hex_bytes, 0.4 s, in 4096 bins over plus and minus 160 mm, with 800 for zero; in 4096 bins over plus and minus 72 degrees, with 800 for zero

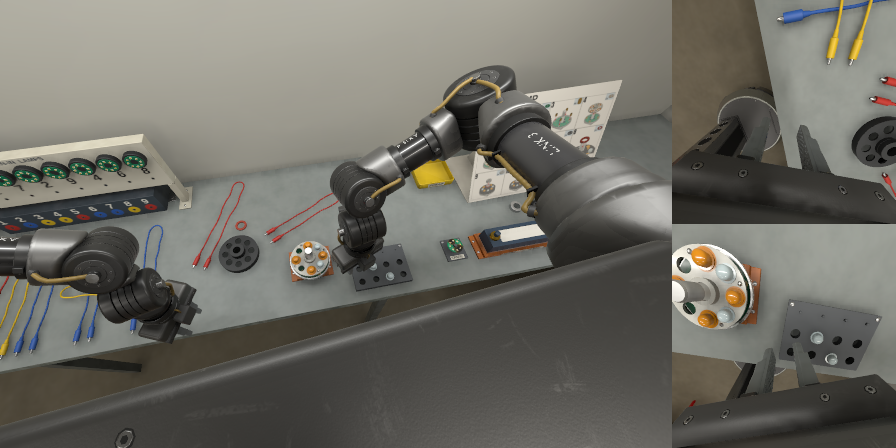R 48 669 266, 0 100 0, 83 0 56, 26. L -333 671 132, 0 100 0, 20 0 98, 38. Base. Head -15 60. Camera 1544, 0 87 50, 100 0 0

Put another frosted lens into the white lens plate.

5E7A9C8718027FE996C3D800800800800800800A6E800800800800800
